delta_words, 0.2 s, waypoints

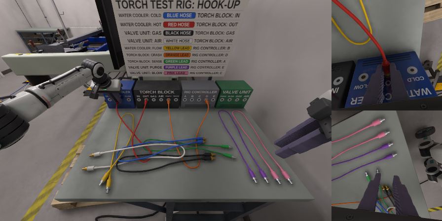R 334 308 194, -17 98 11, -51 1 -86, 27. L -277 412 571, 0 90 44, -100 0 1, 14. Base. Head -2 41. Camera 490, 0 65 76, 100 0 0

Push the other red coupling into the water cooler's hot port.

R down 1 away 2 tipaway 0 L down 1 away 13 tipaway 1 close 14 B500500500
